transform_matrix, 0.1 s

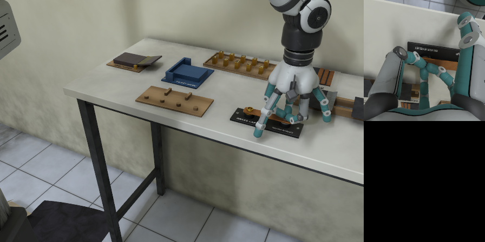R 282 -628 886, 0 -1 -100, 94 35 0, 5, tips 0 -10 131, 90 -29 145, 7 8 131, -7 8 131, -90 -29 145. Base. Camera -370 -436 1329, 82 7 -57, 7 -100 -2
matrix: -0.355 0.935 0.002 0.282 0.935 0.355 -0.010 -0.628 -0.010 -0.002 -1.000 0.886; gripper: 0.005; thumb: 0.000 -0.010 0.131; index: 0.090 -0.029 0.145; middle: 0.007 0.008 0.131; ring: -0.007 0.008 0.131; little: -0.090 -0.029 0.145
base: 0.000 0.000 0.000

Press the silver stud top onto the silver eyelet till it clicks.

matrix: -0.355 0.935 -0.003 0.280 0.935 0.355 -0.001 -0.625 0.000 -0.003 -1.000 0.877; gripper: 0.000; thumb: 0.000 0.006 0.118; index: 0.089 -0.029 0.145; middle: -0.003 -0.004 0.120; ring: 0.003 -0.005 0.120; little: -0.089 -0.029 0.145
